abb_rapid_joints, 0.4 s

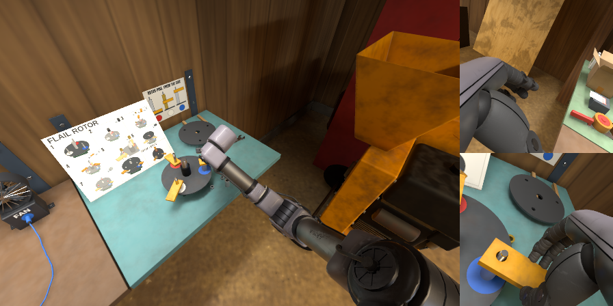R joints 26 30 91 7 -88 40, 565 -519 130, 3 3 -100, 73 -69 0, 30, tips 15 26 124, 23 71 125, 5 72 125, -13 73 122, -32 67 109. L joints 46 6 103 -55 -106 98, 538 459 402, 71 41 -57, 50 -87 0, 96, tips 15 12 123, 26 -105 124, 5 -106 125, -16 -106 122, -40 -102 103. Torso joints 459. Base. Head -58 45. Camera 203 -69 735, 37 -60 -71, -85 -53 0
T_ROB_R: MoveAbsJ [25.7,29.9,91.4,6.7,-87.5,39.7], vmax, fine, tool0;
T_ROB_R: g_MoveTo 30.3;
T_ROB_R: Set_thumb [14.9,26.5,123.6];
T_ROB_R: Set_index [22.7,71.4,125.3];
T_ROB_R: Set_middle [5.0,72.2,124.8];
T_ROB_R: Set_ring [-13.1,72.7,121.8];
T_ROB_R: Set_little [-32.3,67.2,109.4];
T_ROB_L: MoveAbsJ [45.7,6.0,103.4,-55.3,-105.9,98.5], vmax, fine, tool0;
T_ROB_L: g_MoveTo 96.0;
T_ROB_L: Set_thumb [15.0,12.0,123.1];
T_ROB_L: Set_index [25.9,-105.4,124.4];
T_ROB_L: Set_middle [5.0,-106.2,125.3];
T_ROB_L: Set_ring [-16.1,-106.4,121.7];
T_ROB_L: Set_little [-39.7,-102.0,103.2];
Set_torso [458.9];
Set_base [0.0,0.0,0.0];
Set_head [-58.2,44.9];

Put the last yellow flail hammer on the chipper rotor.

T_ROB_R: MoveAbsJ [25.1,29.6,90.6,6.4,-86.2,39.9], vmax, fine, tool0;
T_ROB_R: g_MoveTo 15.3;
T_ROB_R: Set_thumb [17.8,52.8,114.2];
T_ROB_R: Set_index [21.7,54.4,120.5];
T_ROB_R: Set_middle [5.0,64.0,122.5];
T_ROB_R: Set_ring [-13.2,68.7,121.1];
T_ROB_R: Set_little [-31.9,67.1,109.4];
T_ROB_L: Set_thumb [15.0,11.9,123.1];
